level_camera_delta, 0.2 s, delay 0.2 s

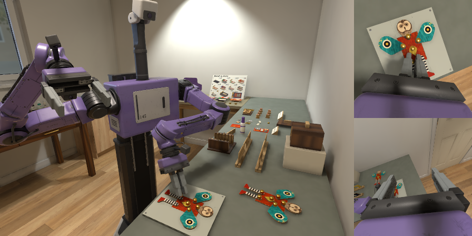R -214 89 429, 64 48 -59, -68 1 -73, 94. L 0 429 549, 25 87 -43, -86 0 -51, 12. Base. Camera 472, -1 29 96, 100 4 0

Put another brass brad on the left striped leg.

R500500500 L500507500500500500488 B500500500
